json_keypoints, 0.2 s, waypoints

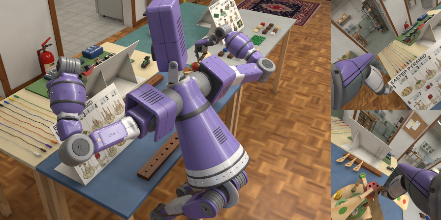R 356 -500 263, 11 -2 -99, 99 6 11, 0, tips 15 37 124, 16 56 125, 7 45 63, -10 43 55. L 383 359 389, 0 0 -100, -100 -4 0, 24, tips 15 -19 124, 15 -75 126, 6 -43 74, -10 -40 66. Base. Camera -684 946 1167, 54 -61 -58, -74 -67 0
{"right": {"points": [342.9, -498.6, 382.1, 346.2, -501.1, 261.7, 366.1, -499.9, 263.9], "thumb": [15.0, 36.9, 124.4], "index": [16.2, 56.5, 125.2], "middle": [6.6, 44.8, 62.8], "ring": [-10.2, 43.3, 55.4]}, "left": {"points": [382.6, 358.4, 508.8, 360.5, 357.7, 388.8, 404.9, 359.4, 388.8], "thumb": [14.8, -19.4, 124.5], "index": [14.9, -74.7, 125.7], "middle": [5.9, -42.9, 73.5], "ring": [-10.1, -40.3, 66.0]}, "base": [0.0, 0.0, 0.000]}

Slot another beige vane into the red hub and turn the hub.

{"right": {"points": [345.0, -498.0, 380.1, 347.5, -501.2, 259.8, 367.4, -500.0, 261.8], "thumb": [16.8, 51.6, 119.5], "index": [19.0, 43.1, 119.7], "middle": [6.6, 44.7, 63.2], "ring": [-10.1, 43.5, 55.2]}, "left": {"points": [382.7, 358.3, 508.7, 360.7, 357.7, 388.7, 404.9, 359.4, 388.7], "index": [14.5, -74.8, 124.9], "middle": [5.8, -43.1, 73.8], "ring": [-10.1, -40.3, 66.1]}}
